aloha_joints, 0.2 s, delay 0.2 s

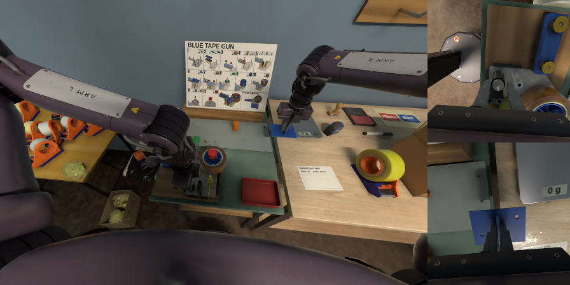R joints 117 30 -132 77 -67 28 -46, 584 -257 979, 0 0 -100, 0 -100 0, 5. L joints 116 35 -115 136 -68 7 98, 316 112 951, 0 0 -100, 100 0 0, 30. Torso joints 735. Base. Head 6 53. Camera 131 7 1438, 60 6 -80, 10 -100 0
[2.017, 0.604, -2.014, 2.375, -1.189, 0.125, 1.713, 0.27, 2.035, 0.525, -2.309, 1.340, -1.173, 0.491, -0.805, 0.04, 0.735, 0.000, 0.000, 0.000, 0.099, 0.918]

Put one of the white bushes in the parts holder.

[2.008, 0.599, -2.018, 2.370, -1.185, 0.116, 1.712, 0.12, 2.035, 0.525, -2.309, 1.340, -1.174, 0.491, -0.805, 0.00, 0.735, 0.000, 0.000, 0.000, 0.101, 0.918]
